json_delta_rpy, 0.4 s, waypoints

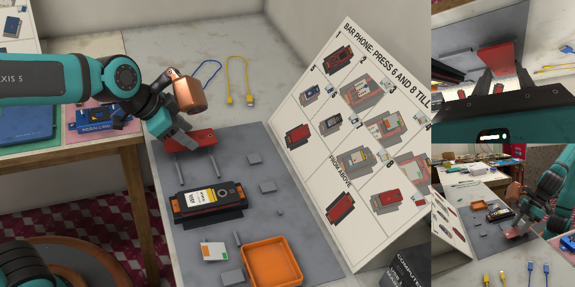R 504 -24 41, 58 -23 -78, 36 93 0, 51. Camera 155 -583 649, 44 57 -69, 80 -60 1

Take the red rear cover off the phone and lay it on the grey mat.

{"arm": {"position": {"x": -0.2, "y": 1.3, "z": -15.6}, "rotation": {"roll": 0.2, "pitch": 0.0, "yaw": 0.1}, "grip": 0.37}}
